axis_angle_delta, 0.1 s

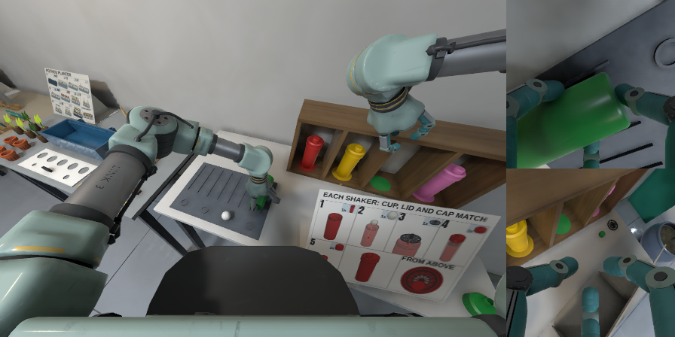R 450 -378 1175, 12 -70 -71, -99 -15 -1, 30, tips 0 -23 147, 20 11 147, -20 11 147. L 466 -22 846, 1 -1 -100, -94 34 -2, 58, tips 0 34 145, 33 -18 146, -34 -18 146. Base. Head 0 48. Camera 106 -2 1444, 67 0 -75, 0 -100 0

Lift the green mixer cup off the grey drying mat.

right position: 0.0 0.0 0.0; rotation: -0.99 -0.12 0.05 0.1; gripper: 3.0; thumb: 0.0 0.1 0.0; index: 0.0 -0.1 0.0; middle: 0.0 0.0 0.0
left position: -0.4 -0.7 3.7; rotation: -0.57 0.07 -0.82 14.8; gripper: 4.3; thumb: 0.0 -2.2 -0.9; index: -3.3 1.7 -1.5; middle: 3.3 1.7 -1.6
base: 0.0 0.0 0.0
head: 0.1 0.0
